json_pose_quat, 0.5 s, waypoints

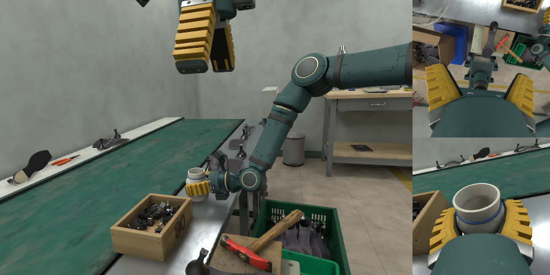R 723 -291 58, 98 -7 -18, -7 -100 0, 67. L 532 70 403, 0 0 -100, 0 -100 0, 87. Camera 434 378 400, 33 -91 -25, -95 -32 -6
{"right": {"position": [0.723, -0.291, 0.058], "rotation": [0.024, 0.769, -0.027, 0.639], "gripper": 0.067}, "left": {"position": [0.532, 0.070, 0.403], "rotation": [0.000, 1.000, 0.000, 0.000], "gripper": 0.087}}

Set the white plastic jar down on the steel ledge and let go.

{"right": {"position": [0.723, -0.291, 0.048], "rotation": [0.024, 0.769, -0.026, 0.638], "gripper": 0.082}}
